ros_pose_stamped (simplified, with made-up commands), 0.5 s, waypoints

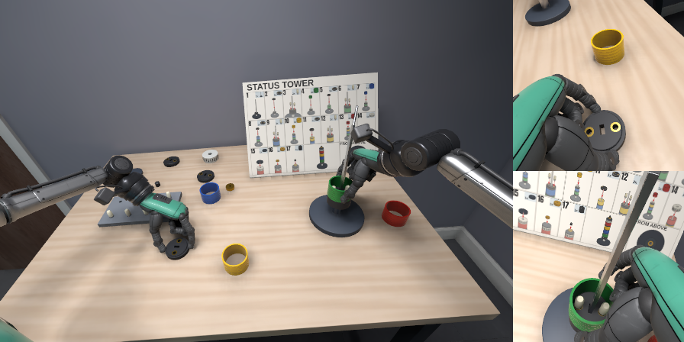R 638 30 869, -9 40 -91, 97 24 1, 49, tips 15 3 124, 15 90 125, 7 44 71, -10 40 62, -22 40 57. L 406 378 775, -36 -18 -92, -48 88 1, 34, tips 15 -14 124, 15 -81 126, 7 -45 64, -10 -42 57, -22 -41 52. Base. Head 22 28. Camera 162 34 1263, 72 33 -61, 37 -93 -7
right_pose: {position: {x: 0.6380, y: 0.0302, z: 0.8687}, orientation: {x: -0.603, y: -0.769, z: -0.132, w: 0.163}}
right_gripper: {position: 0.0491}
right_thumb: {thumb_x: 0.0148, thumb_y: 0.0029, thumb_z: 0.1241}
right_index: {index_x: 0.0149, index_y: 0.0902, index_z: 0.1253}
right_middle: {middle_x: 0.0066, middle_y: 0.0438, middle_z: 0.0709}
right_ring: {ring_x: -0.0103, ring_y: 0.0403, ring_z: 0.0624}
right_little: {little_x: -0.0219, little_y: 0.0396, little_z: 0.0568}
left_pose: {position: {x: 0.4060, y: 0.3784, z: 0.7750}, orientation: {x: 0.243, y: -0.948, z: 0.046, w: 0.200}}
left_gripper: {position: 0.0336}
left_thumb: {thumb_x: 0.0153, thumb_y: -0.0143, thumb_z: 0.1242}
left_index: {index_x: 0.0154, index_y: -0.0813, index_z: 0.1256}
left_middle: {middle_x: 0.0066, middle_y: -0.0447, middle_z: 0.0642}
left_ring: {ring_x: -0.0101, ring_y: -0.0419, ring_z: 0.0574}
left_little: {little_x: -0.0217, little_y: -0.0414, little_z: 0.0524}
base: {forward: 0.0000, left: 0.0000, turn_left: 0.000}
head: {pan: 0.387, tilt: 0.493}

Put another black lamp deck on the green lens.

right_pose: {position: {x: 0.6425, y: 0.0092, z: 0.8763}, orientation: {x: -0.603, y: -0.769, z: -0.132, w: 0.163}}
right_gripper: {position: 0.0489}
right_thumb: {thumb_x: 0.0149, thumb_y: 0.0037, thumb_z: 0.1241}
right_index: {index_x: 0.0149, index_y: 0.0905, index_z: 0.1253}
right_middle: {middle_x: 0.0066, middle_y: 0.0437, middle_z: 0.0731}
right_ring: {ring_x: -0.0102, ring_y: 0.0405, ring_z: 0.0664}
right_little: {little_x: -0.0209, little_y: 0.0396, little_z: 0.0588}
left_pose: {position: {x: 0.4138, y: 0.3676, z: 0.8195}, orientation: {x: 0.270, y: -0.941, z: 0.051, w: 0.198}}
left_gripper: {position: 0.0187}
left_thumb: {thumb_x: 0.0155, thumb_y: -0.0215, thumb_z: 0.1235}
left_index: {index_x: 0.0162, index_y: -0.0742, index_z: 0.1247}
left_middle: {middle_x: 0.0066, middle_y: -0.0443, middle_z: 0.0645}
left_ring: {ring_x: -0.0105, ring_y: -0.0414, ring_z: 0.0579}
left_little: {little_x: -0.0214, little_y: -0.0410, little_z: 0.0530}
head: {pan: 0.386, tilt: 0.493}
